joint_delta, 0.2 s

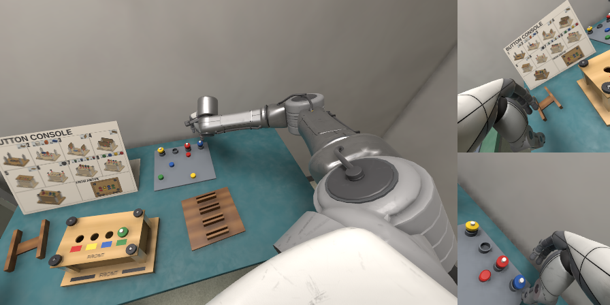R joints 50 56 -68 85 37 -50 66, 750 -362 901, 0 0 -100, 99 -15 0, 56, tips 13 15 134, 26 87 135, 6 87 136, -11 44 71. L joints 14 75 -27 122 51 -55 34, 566 401 993, 0 0 -100, -97 26 0, 44, tips 14 -20 134, 25 -80 135, 6 -81 135, -10 -43 71. Torso joints 818. Base. Head -38 47. Camera 118 -48 1516, 53 -42 -73, -62 -79 0

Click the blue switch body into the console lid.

R498498500497497502501495t501504500i500496500m500496500r500500500 Lt500500500m500500500r500500500 B500500500 E501500
